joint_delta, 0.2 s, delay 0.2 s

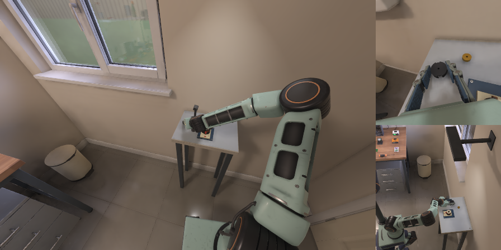R joints -152 -56 -119 118 41 -41 106, 632 222 26, 73 27 -63, 35 -94 1, 46. Torso joints 293. Base. Camera 2 146 585, 73 9 -68, 13 -99 0

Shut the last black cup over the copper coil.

R501554554502624443483492 B500500500
